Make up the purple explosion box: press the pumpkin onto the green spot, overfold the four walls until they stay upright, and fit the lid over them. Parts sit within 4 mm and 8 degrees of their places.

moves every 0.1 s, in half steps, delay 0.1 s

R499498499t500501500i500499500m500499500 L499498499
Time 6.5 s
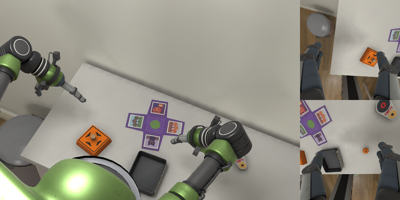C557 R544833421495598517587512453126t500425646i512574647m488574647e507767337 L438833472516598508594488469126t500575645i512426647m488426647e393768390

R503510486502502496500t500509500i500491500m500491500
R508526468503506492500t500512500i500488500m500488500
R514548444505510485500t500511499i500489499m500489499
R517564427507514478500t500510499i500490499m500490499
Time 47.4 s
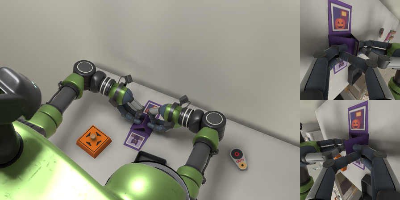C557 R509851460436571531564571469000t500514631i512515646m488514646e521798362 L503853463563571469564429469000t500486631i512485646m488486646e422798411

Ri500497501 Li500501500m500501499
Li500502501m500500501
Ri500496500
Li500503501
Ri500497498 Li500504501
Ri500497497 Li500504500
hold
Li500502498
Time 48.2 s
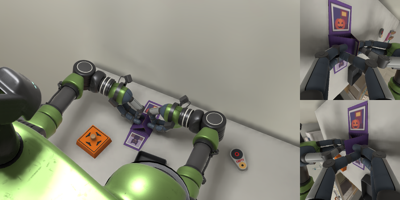C557 R509851460436571531564571469000t500514631i512514646m488515647e521798362 L503853463564571469564429469000t500486631i512486648m488485647e422798411

Ri500500501 Li500501498
Ri500501501 Li500500498
R499498499 L496494498i500500499m500501499
R503498497i500501501m500498500 L490488501m500502499
R506496495m500499500 L481484506i500500501
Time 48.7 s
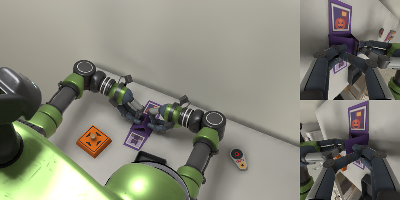C557 R509851460436571531564571469000t500514631i512515646m488515647e521798362 L503853463563571469564429469000t500486631i512485646m488485647e422798411

R512494492 L476484509m500501500
R517496489 L470486511i500501500
R523496487 L467490514
R528498486 L465496516m500501500
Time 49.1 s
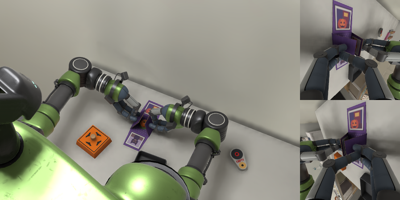C557 R512850459436571531564571469000t500514631i512515647m488515647e522798362 L498850465564571469563429469000t500486631i512484647m488485647e420799411

R529500484 L465500516
R529500484 L467498514
R526496484 L470496511
R517494489 L480494508
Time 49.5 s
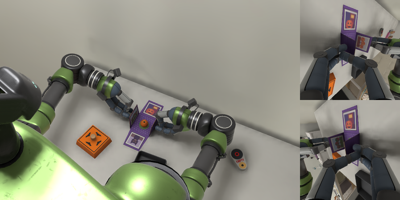C557 R516850457436571531564571469000t500514631i512515647m488515647e524798361 L493850468564570469563429469000t500486631i512485647m488485647e419798412

hold
hold
hold
hold
hold
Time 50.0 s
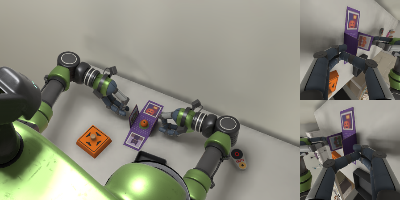C557 R519850456436571531564571469000t500514631i512515647m488515647e525798361 L490850469564571469563429469000t500486631i512485647m488485647e418798413

R497498497
hold
hold
hold
R492492518499498493500 L509492481505498506500
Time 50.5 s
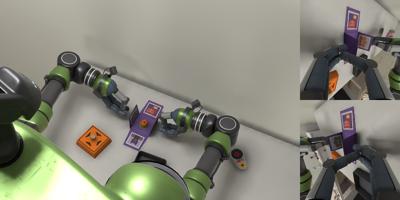C557 R519850456436571531564571469000t500514631i512515647m488515647e524798361 L490850469564571469563429469000t500486631i512485647m488485647e418798413

R481486536496498487500 L520486463508496512500
R471486540498498486500 L530486456508496512500
R468492530500500489500 L531492463508498509500
R476496524502500485500 L523498468512498508500
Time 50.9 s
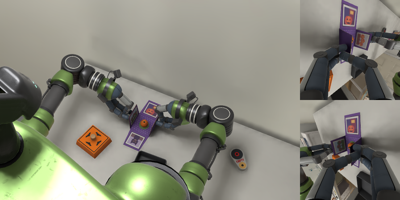C557 R515848461441575529569566469000t500514631i512515647m488515647e524797364 L494848464560576473568434467000t500486631i512485647m488485647e417801406

R486496523502502479500 L513500469518498511500
R492496527503502473500 L506500465522498512500
R489498526506502471500 L506500465523498514500
R487498528506502471500 L507500464523498514500
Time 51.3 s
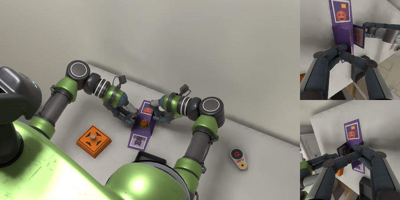C557 R513848466452582530577557469000t500514631i512515647m488515647e521797365 L497849458554582482573443461000t500486631i512485647m488485647e417804398

R483498526505504473500 L511500465522498512500
R479498525502504479500 L516502467519498512500
R475498523502502485500 L521502470514498509500
R474498522502502490500 L525500474511498506500
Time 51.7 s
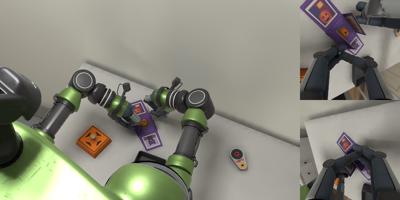C557 R510848471465588533584545469000t500514631i512515647m488515647e518797365 L499849453547588494578455456000t500486631i512485647m488485647e414806390

R474498519 L525500477
R484498521 L518498475
R498498524 L504498472
R513498523 L490498471
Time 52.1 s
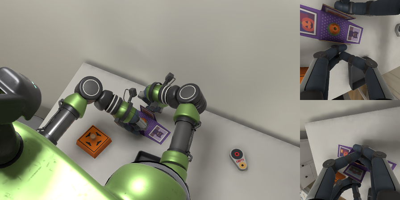C557 R507848475468589534585542469000t500514631i512515647m488515647e516797367 L503849449546589498579458455000t500486631i512485647m488485647e414806387

R529498514 L474500478
R557498494501500499500 L446500498
R578500469499500499500 L424500524500500503500
R580506443490500495500 L420504555497500511500
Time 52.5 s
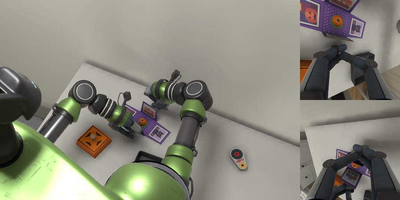C557 R513848477469589534585542469000t500514631i512515647m488515647e518794371 L496849446546589498579458455000t500486631i512485647m488485647e411807383

R566516424481502491500 L433512578495498521500
R545524410471502486500 L455518596492498529500
R528528406465502483500 L473522601490498536500
R516524417470502485500 L485520590491498535500
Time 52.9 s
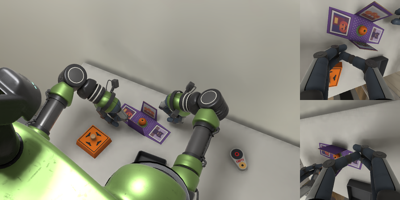C557 R525851463474594523587533463000t500514631i512515647m488515647e521797365 L485852461534594495584467457000t500486631i512485647m488485647e413806391

R508520435475502488500 L489514570494498529500
R505510461485502492500 L493506539
L496500517
hold
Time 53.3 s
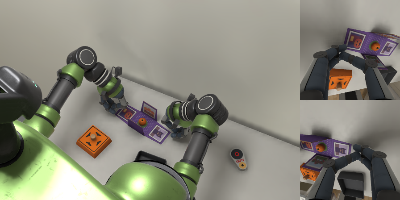C557 R527855453481598510588521458000t500514631i512515647m488515647e519799360 L483855472519598491589479459000t500486631i512485647m488485647e420801406

hold
R499498499
R499500499 L500500500
R492502494500508500500 L503504506500508500500
R485506489500518500500 L504506516500518500500
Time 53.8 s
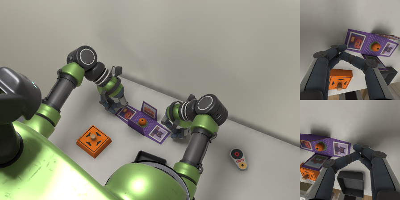C557 R527855452481598509588521458000t500514631i512515647m488515647e519800360 L483855473519598492589479459000t500486631i512485647m488485647e420801406

R479508486500526500500 L506510524500526500500
R477512486500530500500 L506512527500530500500
R479520492500522500500 L508518517500524500500
R482524498500512500500 L508522506
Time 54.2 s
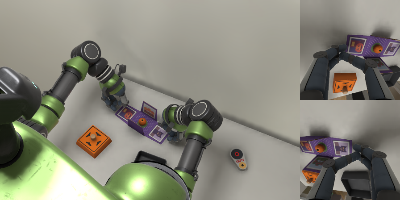C557 R523857450483598512581521445000t500514631i512515647m488515647e515803353 L484857477517598488581479445000t500486631i512485647m488485647e425795416

R486518505 L510518493
R484508506 L513508491
L509504489
R494500503i500499500 L506500492i500501500
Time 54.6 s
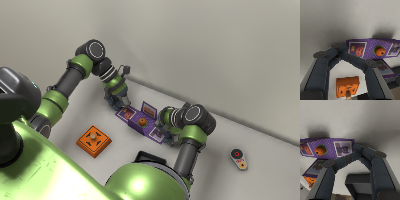C557 R521860451484598512579521442000t500514631i512515647m488515647e514803353 L486860477517598488579479442000t500486631i512485647m488485647e426794417

R496490501i500498499 L505492493i500503499m500503499
R496480501i500496498m500497499 L505482493499500501500i500505498m500505498
R493470504496500496500i500494498m500495498 L506472492503500506500i500507497m500507497
R488468505492500488500i500491497m500492497 L509468489508500512500i500509497m500509497
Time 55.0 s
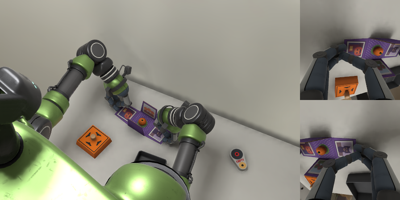C557 R520858452484598512579520442000t500514631i512517647m488517647e514803353 L487859477516598488579480442000t500486631i512483647m488483647e426795417

R486468508489500483500i500489496m500490496 L513468485512500516500i500510497m500511497
R484470509488498481500i500487495m500487495 L516472482513500518500i500512496m500512496
R485472514488492484500i500486495m500486495 L518476475513494518500m500512496
R488478516489486485500i500486495 L518480470511486515500i500512497m500512496
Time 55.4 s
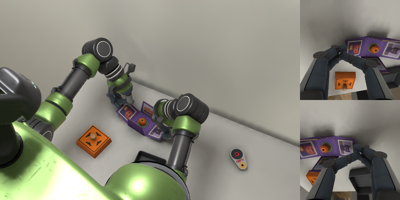C557 R519853452493600506580509441000t500514631i512515646m488515646e513802356 L488853476507600495580491441000t500486631i512485647m488485647e427796414

R495486515493480490500 L515488470507480510500
R501494510496478496500 L510496472501478504500
R505500506500478500500 L505504473499478501500
R508504503500480503500 L504506478497480497500
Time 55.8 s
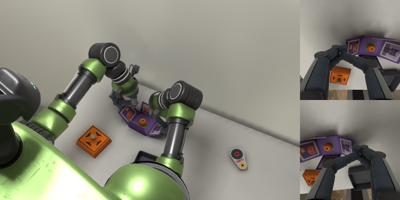C557 R519850455500600500586500449000t500513631i512513646m488513646e513800362 L490850472499600501586501449000t500487631i512486647m488486647e428798408

R508508500503486506500 L498512483496486496500
R510514496504492507500 L495516491495492491500i500498500m500499500
R512518495507496513500 L492522497492498486500m500498500
R513520493508498517500 L489522500491500481500i500498499
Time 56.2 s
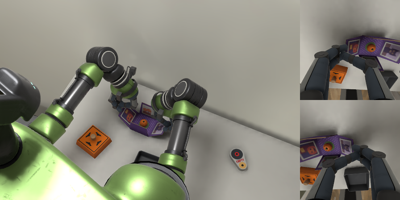C557 R521850455498600501590502457000t500513631i512512646m488512646e515799364 L489850470501600500591499458000t500487631i512486647m488485647e426800406

R520512490512500525500 L477514505488500475500i500502497m500503498
R526506484513500526500 L468504510487498474500i500508496m500509497
R523498487510500520500i500504501m500504501 L473498509491498478500i500511496m500512496
R513496491 Li500504500m500505499
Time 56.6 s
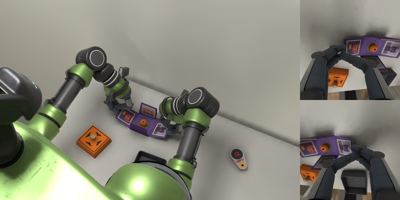C557 R524853454486599507589516458000t500512632i512509645m488510645e518799361 L486853471514599493590485458000t500486631i512483645m488484646e422800406

Li500501502m500501501
Lm500499501
hold
Li500501500
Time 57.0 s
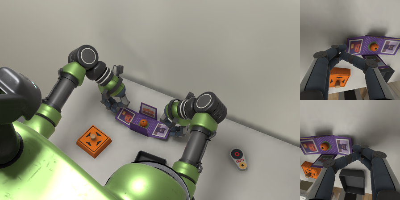C557 R526853453481598509589521459000t500514631i512514646m488514646e519800360 L484853472519598492589479459000t500487631i512485647m488485647e421801406

hold
hold
L497500497
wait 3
R497514500 L497512500499502501500
R496526501500498500500 L496524501
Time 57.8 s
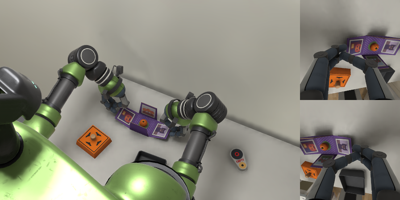C557 R526853453481598509589521459000t500514631i512514646m488514646e519800360 L484853472519598492589479459000t500487631i512485647m488485647e420801406

R493530501 L499528499
R490524504 L504522496
R486514505500500500500 L510512493
R483504505 L513504491
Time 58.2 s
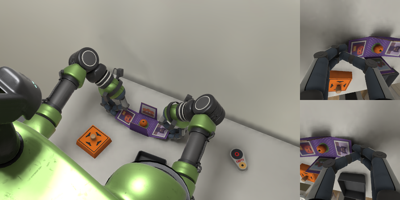C557 R525857453481598509589521459000t500514631i512514646m488514646e519799361 L484858472518598491589480458000t500487631i512485647m488485647e421800407

R484490506 L512496492
R486480505 L509490495
R483474505
R481474506t500498501 Lt500501501
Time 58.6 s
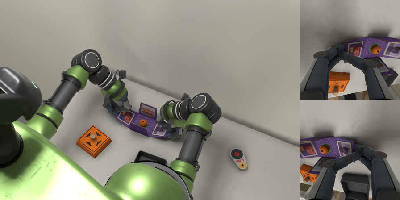C557 R522857454481598509589521459000t500515630i512515646m488515646e518799362 L486858471518598491589480458000t500485630i512484647m488484647e421800406

R480476508t500497502 Lt500501502
R478478509t500496502 Lt500502503
R477482508501500504500t500495503 Lt500503503
R476484509504500510500t500495504 Lt500504503i500502498m500503499
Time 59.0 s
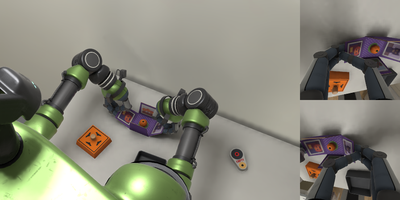C557 R518852456481598509589521459000t500514630i512515646m488515646e517799362 L486857471518598491589480458000t500485631i512484647m488484647e422800406

R477488508509500519500 Li500503497m500504498
R480494508512500527500t500495505 Lt500505503i500504497m500505498
R481498506516500535500t500496505i500499500m500499500 Li500505498m500506498
R483500505518500540500 Lt500506504i500506499m500506498
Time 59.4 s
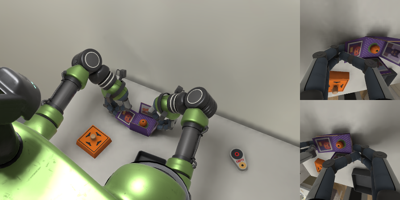C557 R514850458469594514586534461000t500513632i512515646m488515646e518799362 L486857471518598491589480458000t500486631i512485646m488485647e422800406

R484500504519500542500t500499502
R487502504518500540500t500501499
R487504504518500538500t500502498
R487506504517500533500
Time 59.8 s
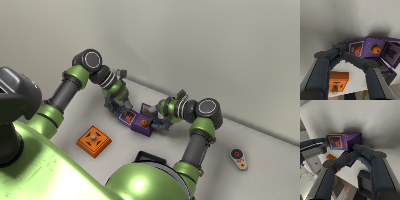C557 R511850460447581524574558466000t500513633i512515647m488515647e520798362 L486857471518598491589480458000t500488631i512487646m488487646e422800406

R486508505512502525500
R484508506506502516500
R481510506
R481512506t500501499
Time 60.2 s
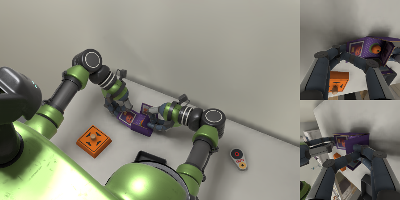C557 R508851461436571529564570470000t500513632i512515647m488515647e522797364 L486857471518598491589480458000t500488632i512487646m488487646e422800406

R484512504
R489508502
hold
R494504500
